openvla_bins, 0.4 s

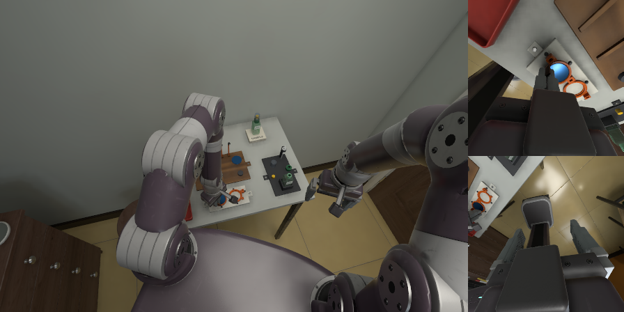R 267 128 659, 0 55 83, 96 24 -16, 94. L -76 190 945, 0 54 84, 66 -63 41, 6. Base. Camera 933, 0 -55 -83

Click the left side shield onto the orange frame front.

128 127 129 128 128 128 255 128 125 125 128 128 128 57 128 128 128
